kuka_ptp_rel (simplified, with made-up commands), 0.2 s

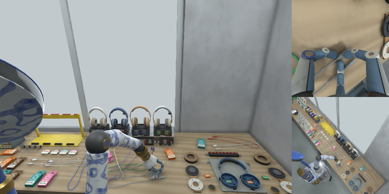R joints -9 17 -31 119 -27 35 137, 446 -233 5, 10 -45 -89, -73 -64 24, 20, tips 0 -18 132, 15 9 133, -16 10 132. Torso joints 326. Base. Camera -312 -239 784, 94 8 -33, 7 -100 -4

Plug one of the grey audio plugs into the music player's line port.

GRIP(14.3)
SET_thumb({thumb_x 0.0, thumb_y 5.8, thumb_z 0.1})
SET_index({index_x -4.3, index_y -2.4, index_z 0.0})
SET_middle({middle_x 4.5, middle_y -3.0, middle_z -0.4})
